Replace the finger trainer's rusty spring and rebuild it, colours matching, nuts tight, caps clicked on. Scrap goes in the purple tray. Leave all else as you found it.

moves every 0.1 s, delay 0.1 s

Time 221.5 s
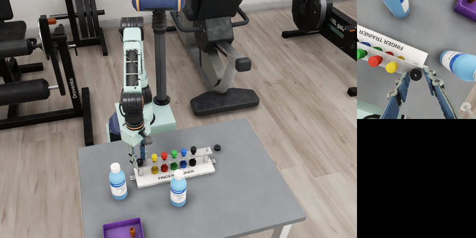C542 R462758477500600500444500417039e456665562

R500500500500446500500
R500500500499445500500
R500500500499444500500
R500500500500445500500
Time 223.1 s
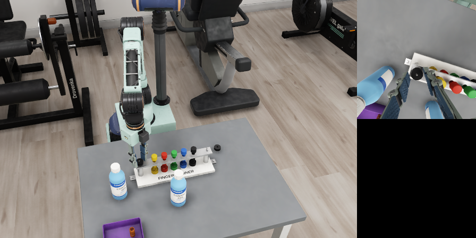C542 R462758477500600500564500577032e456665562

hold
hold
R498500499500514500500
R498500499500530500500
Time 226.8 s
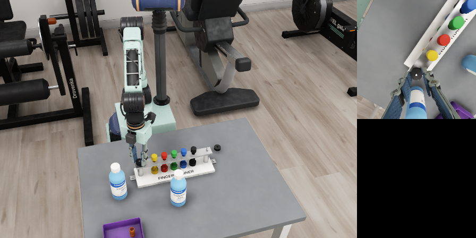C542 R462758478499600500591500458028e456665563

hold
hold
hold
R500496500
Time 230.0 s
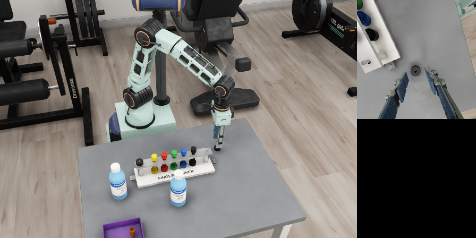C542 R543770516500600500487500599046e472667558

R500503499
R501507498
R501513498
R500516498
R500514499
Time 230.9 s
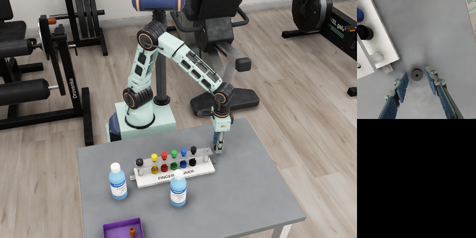C542 R543777515500600500487500599046e475668556

R500500500500500500472
hold
hold
hold
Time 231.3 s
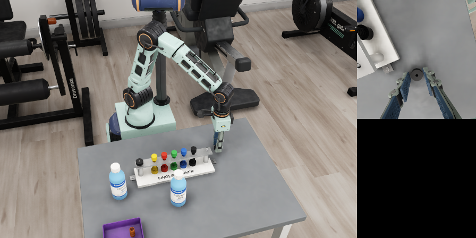C542 R543777515500600500487500599029e475668556

hold
hold
hold
hold
R500495500500498500500
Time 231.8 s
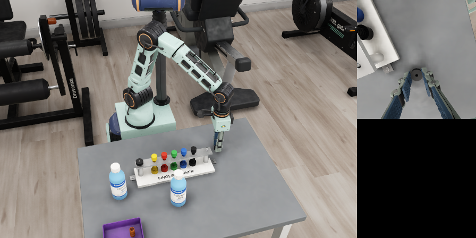C542 R543777515500600500487500599028e475668556

R500488500500493500500
R499478499500481500500
R498470498500468500500
R497467496500458500500
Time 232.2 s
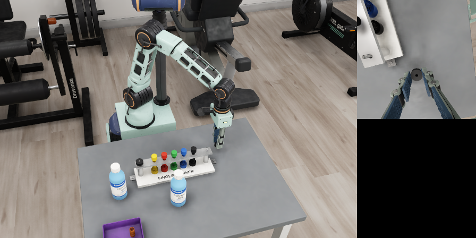C542 R543770515500600500468500595028e473668557

R495467493500453500500
R493470489500451500500
R491473486500450500500
R489478483500449501500
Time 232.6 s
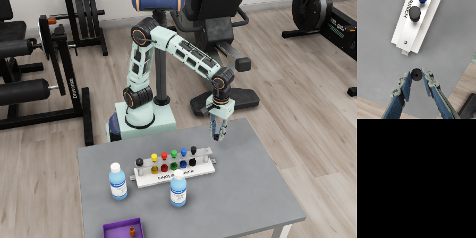C542 R540757512500600500414500552028e469666559

R487482480500450501500
R484487476500451500500
R482492473500453500500
R484497475499461500500
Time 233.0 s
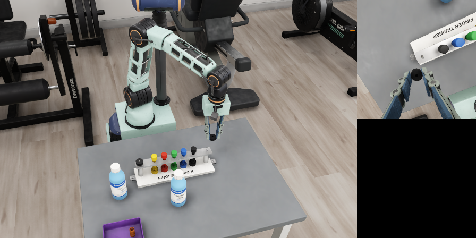C542 R534749502500600500402500481028e467666558

R487501479499471500500
R492506488499483500500
R497508495
R500506500
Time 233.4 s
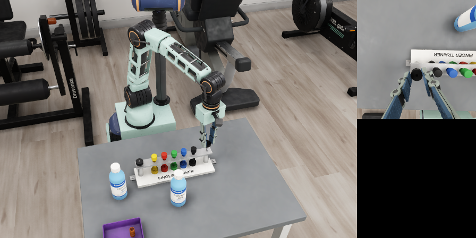C542 R529751495500600500415500447028e466667555

R500502501500499500500
R500500500
hold
hold
R500502500
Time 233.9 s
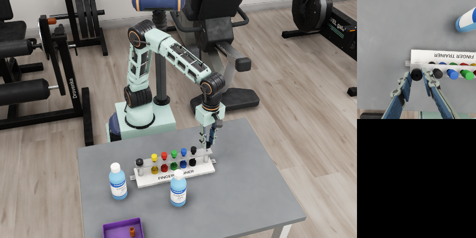C542 R529752495500600500416500446028e466667555

R501504500
R501505500
R500505500
R500505500
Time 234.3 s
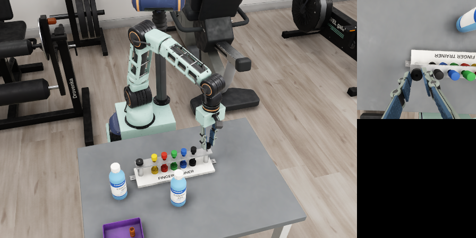C542 R529753495500600500416500446028e467667555

R500506500
R500506500
R500505500
R500505500
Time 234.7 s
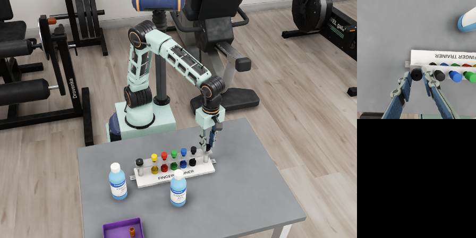C542 R529755495500600500416500446028e467667555

R500505500
hold
R500500500
hold
hold
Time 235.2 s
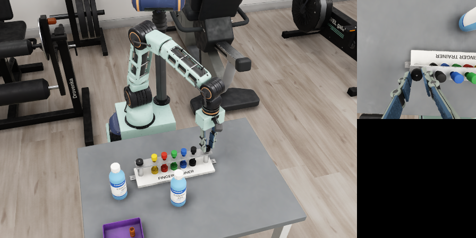C542 R529757495500600500416500446027e467667554

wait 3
R500500500500514500500
R500501500500530500500
R500501499500543500500
R500501499501550500500
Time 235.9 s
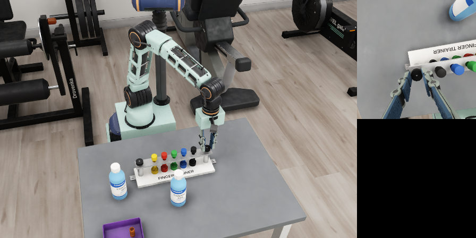C542 R529757495500600499404500473027e467667555

R500501499500555500500
R500501499500556500500
R500501499500556500500
R500501499500556500500
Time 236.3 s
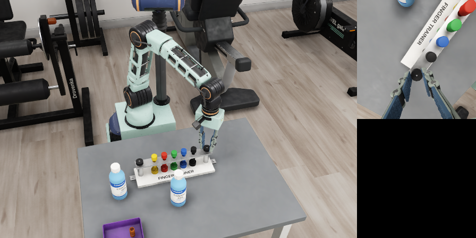C542 R529757495500600500414500551027e468667555

R501501499500556500500
R501501499500556500500
R500501498500556500500
R500501498500556500500
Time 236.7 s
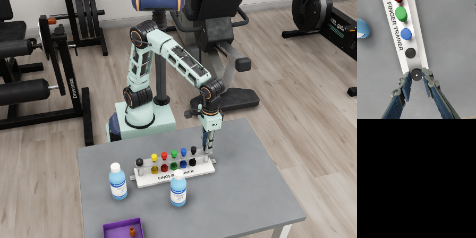C542 R529757495500600500480500598027e468667556

R500501498500556500500
R500501498500556500500
R500501498499556500500
R500501498499556500500
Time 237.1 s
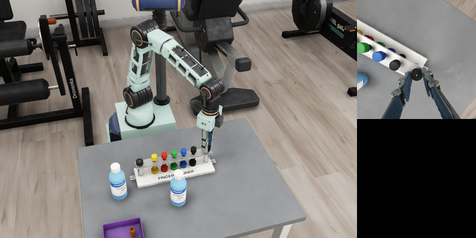C542 R529757496500600500559500581027e469667556

R500501498500556500500
R500501498500556500500
R500501498499556500500
R500501498499556500500
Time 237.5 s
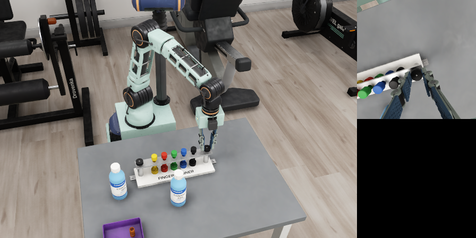C542 R529757496500600500599500510027e469667557

R500501498500556500500
R499501498500556500500
R499501498500556501500
R500501498500556501500
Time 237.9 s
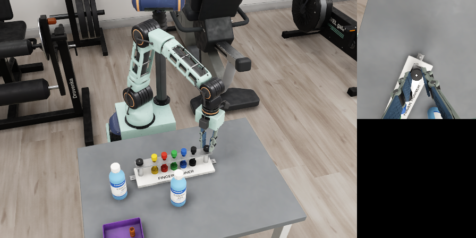C542 R529757496500600500575500434027e470667557

R499501498500556501500
R499501498500557500500
R499501499500556500500
R500501499500555500500
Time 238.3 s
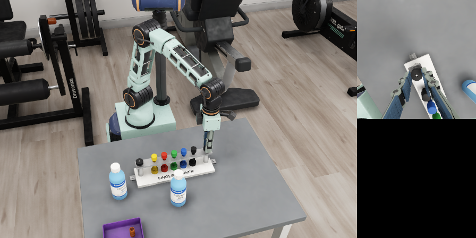C542 R529757495500600500501500400027e470667558

R500500499500547500500
R500500499500534500512
R499500499500507500500
R499500499500481500500
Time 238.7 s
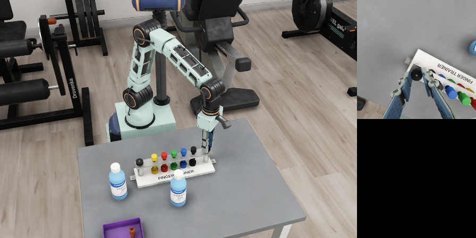C542 R529757495500600500445500416030e471667558

R500500500500462500500
R500500500500451500500
R499500500500447500500
R500500500500447500500
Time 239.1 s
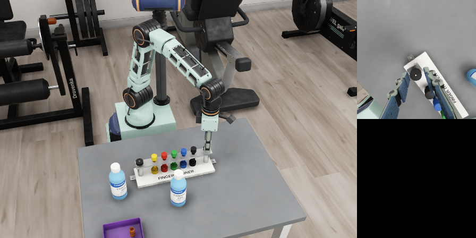C542 R529757495500600500501500400039e470667558

R500500500500447500500
R500500500500448500500
R500500500500448500500
R500500500500448500500
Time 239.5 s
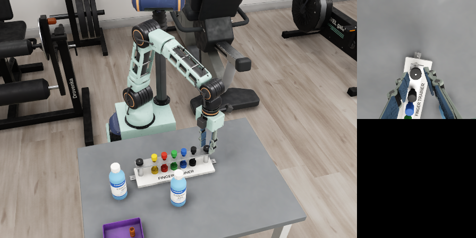C542 R529757495500600500571500430039e470667557

R500500500500448500500
R500500500500447500500
R500500500500447500500
R500500500500448500500
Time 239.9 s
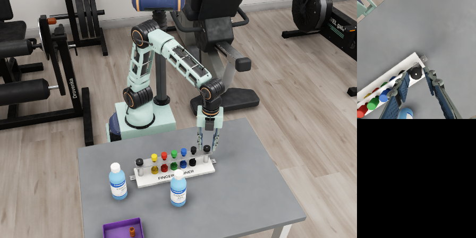C542 R529757495500600500600500501039e469667556

R500500500500447500500
R500500500500447500500
R500500500500448500500
R500500500500447500500
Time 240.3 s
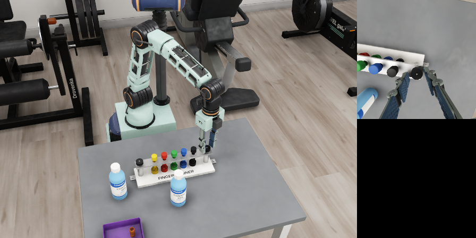C542 R529757495500600500570500571039e469667556

R500500500500447500500
R500500500500448500500
R500500500500448500500
R500500500500447500500
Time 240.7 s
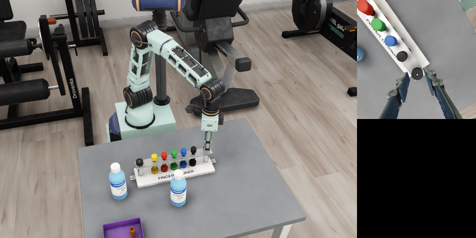C542 R529757495500600500499500600039e468667555

R500500500500447500500
R500500500500447500500
R500500500500448500500
R500500500500448500500
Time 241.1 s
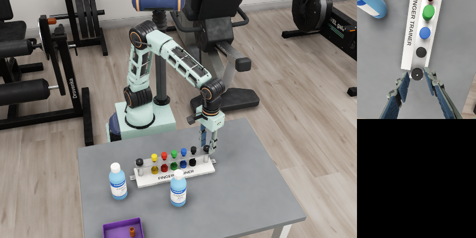C542 R529757495500600500429500570039e468667555

R500500500500448500500
R499500500500447500500
R500500500500447500500
R500500500500449500500e501500502
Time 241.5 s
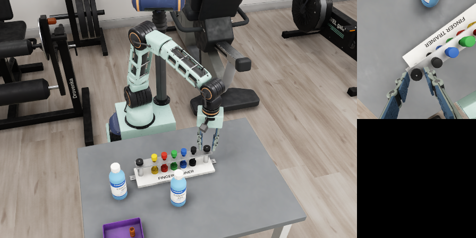C542 R529757495500600500400500500039e467667554

R500501500500458500500
R500500500500469500478
R500500500500482500500
R500500500500491499500
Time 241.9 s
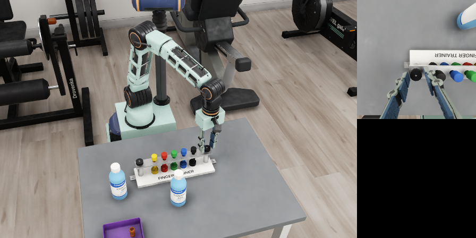C542 R529757495499600500416499446034e467667554

hold
hold
hold
hold
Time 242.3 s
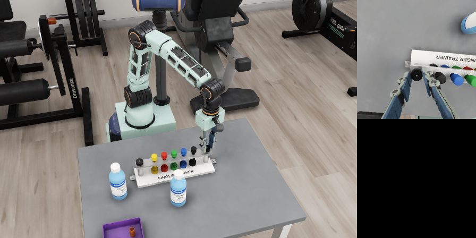C542 R529757495500600500419500442029e467667554

hold
R499500500500513501500
R499500500500528501500
R499500500500541500500
R499500500500549500500
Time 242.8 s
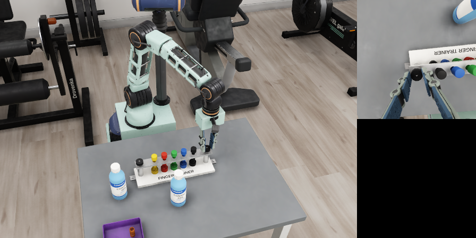C542 R529757495500600500406500466029e467667554

R499500500500552500500
R500500500500552500500
R500500500500552500500
R500500500500552500500
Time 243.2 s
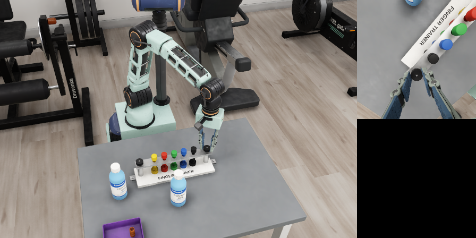C542 R529757495500600500409500541029e467667555

R501500500500553500500
R501500499500553500500
R501500499500552500500
R501500499500553500500
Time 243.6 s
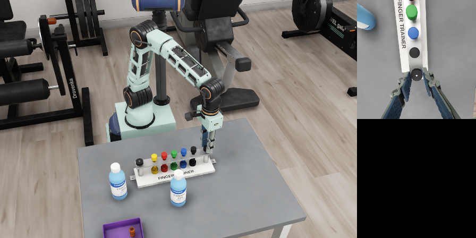C542 R529757495500600500465500594029e468667556

R501500499500553500500
R501500498500553499500
R501500498500552499500
R501500498500552499500
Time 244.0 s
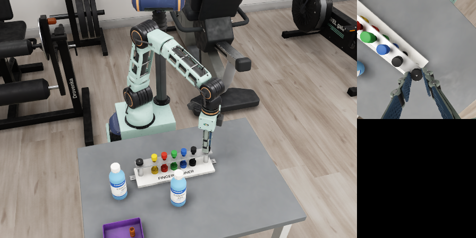C542 R529757496500600500542500591029e469667556

R501500497500552500500
R501500497500553500500
R501500497499553500500
R501500497499553500500
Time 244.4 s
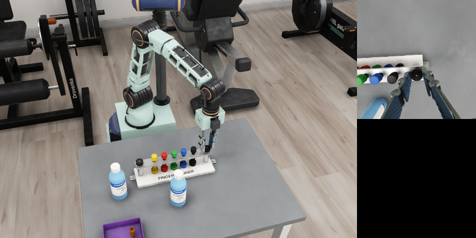C542 R529757496499600501593500535029e469667556

R500500497499553500500
R500500497499553500500
R500500497499553500500
R499500497499553500500
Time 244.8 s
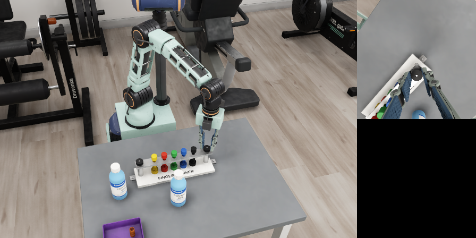C542 R529757496500600501591500459029e470667557

R499500497499553501500
R499500497499553501500
R499500497499552501500
R498500498500553500500
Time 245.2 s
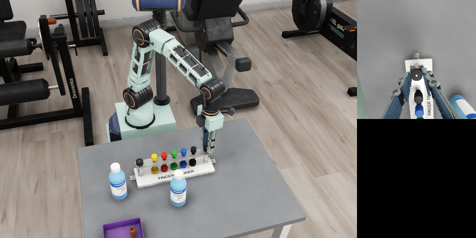C542 R530757495500600500536500407029e470667557

R498500498500553500500
R498500498500551501500
R498500499500544501500
R498500499500532501510
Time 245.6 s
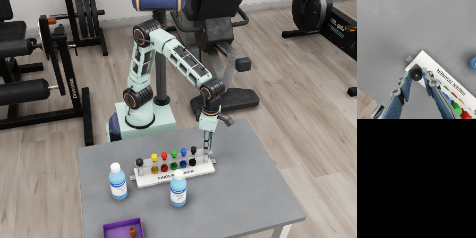C542 R529757495500600500461500408029e471667558

R498500499500506500500
R498500499500481500500
R500500500500462500500
R501500500500452500500
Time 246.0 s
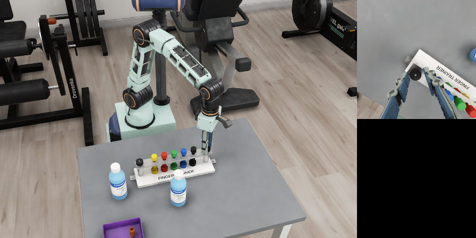C542 R529757495500600500463500407039e471667558

R500500500500448500500
R500500500500447500500
R500500500500447500500
R500500500500447500500
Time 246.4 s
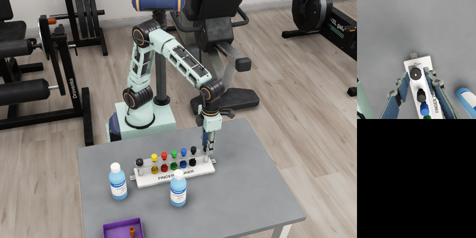C542 R529757495500600500539500408039e470667557

R500500500500447500500
R500500500500447500500
R500500500500447500500
R500500500500448500500
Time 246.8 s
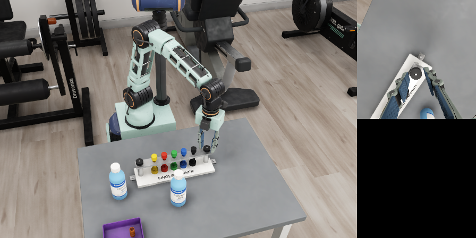C542 R529757495500600500593500462039e470667557

R500500500500448500500
R500500500500447500500
R500500500500447500500
R500500500500448500500
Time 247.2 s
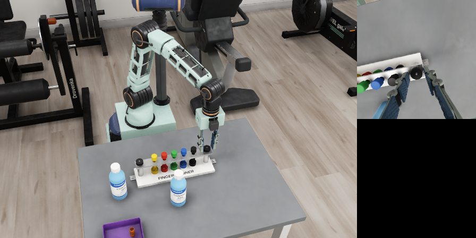C542 R529757495500600500592500539039e469667556

R500500500500447500500
R500500500500448500500
R499501500500448500500
R500501500500447500500
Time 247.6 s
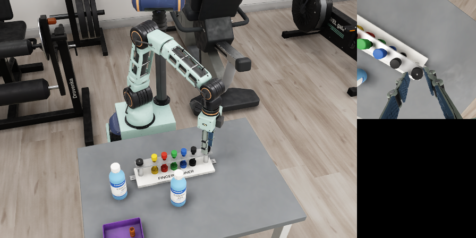C542 R529757495500600500538500593039e468667556

R500500500500448500500
R500499500500448500500
R500500500500448500500
R500500500500447500500
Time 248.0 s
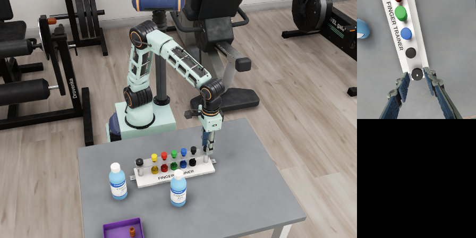C542 R529757495500600500461500592039e468667555

R500500500500448500500
R500500500500447500500
R500500500500447500500
R500500500500448500500
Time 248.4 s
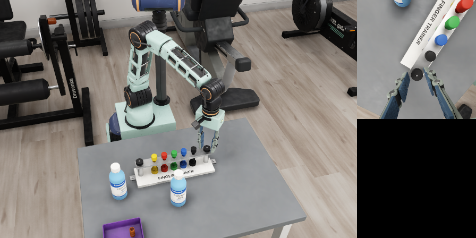C542 R529757495500600500408500538039e467667554

R500500500500447500500
R500500500500449500500e501499502
R500500500500458500500
R500500501500469500478
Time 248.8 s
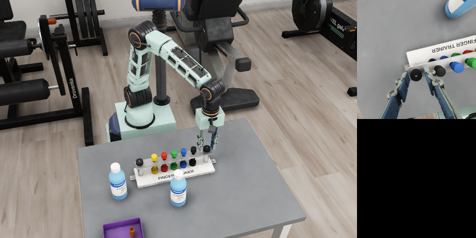C542 R529757495500600500407500464039e467667554

R499500499500482500500
R500500500500491500500
hold
R499500499500499500500
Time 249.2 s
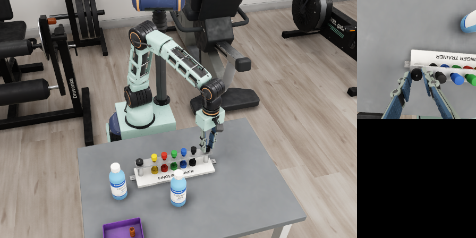C542 R529757495500600500418500443028e467667554

hold
hold
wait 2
R499500499500514500500
R499500499500528500500
